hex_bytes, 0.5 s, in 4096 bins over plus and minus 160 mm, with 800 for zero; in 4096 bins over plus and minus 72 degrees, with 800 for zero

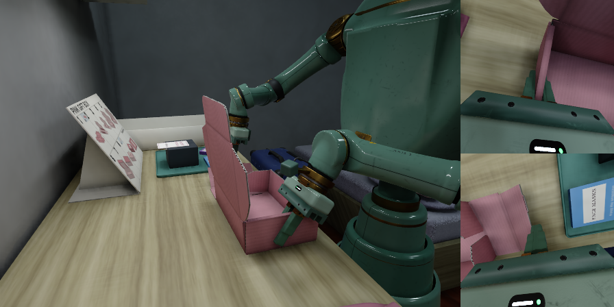R 1 297 850, -16 99 -4, -27 -1 96, 0. L 95 329 474, -53 84 -16, -28 0 96, 9. Base. Camera 355, 0 30 95, 100 1 0

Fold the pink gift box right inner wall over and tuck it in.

7AF8FE9E6809807801FEC800800800800800800F42800800800
